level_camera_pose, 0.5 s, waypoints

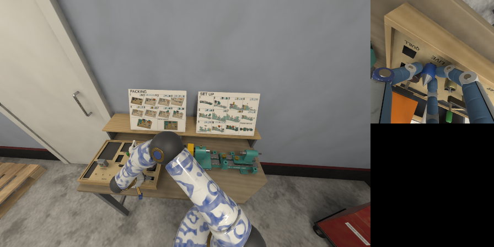R -257 747 342, 6 86 50, -100 4 6, 21, tips 0 -27 146, 11 8 146, -13 8 146. Base. Head 4 42. Camera 812, 0 67 74, 100 0 0
R436687335506586550400504506021t500500500i500500500m500500500 B500500500 E500500

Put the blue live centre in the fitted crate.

R436673334506586550400504506012t500505500i498493498m503497500
